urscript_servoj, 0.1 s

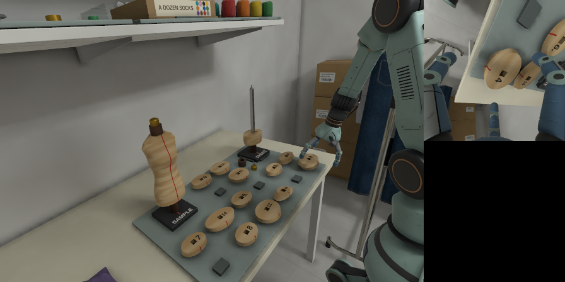R joints 38 4 134 43 28 -79, 309 -185 86, 27 5 -96, 96 8 28, 135, tips 0 -76 147, 65 38 147, -65 38 146. Torso joints 156. Base. Camera -63 650 569, 72 -55 -41, -64 -76 -10
servoj([0.6581, 0.0701, 2.3410, 0.7444, 0.4900, -1.3746])
rq_move(12)
set_thumb([0.000, -0.076, 0.147])
set_index([0.065, 0.038, 0.147])
set_middle([-0.065, 0.038, 0.146])
set_torso([0.156])
set_base([0.000, 0.000, 0.0000])

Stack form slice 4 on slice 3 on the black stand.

servoj([0.6549, 0.0708, 2.3403, 0.7148, 0.4887, -1.3915])
rq_move(13)
set_thumb([0.000, -0.075, 0.146])
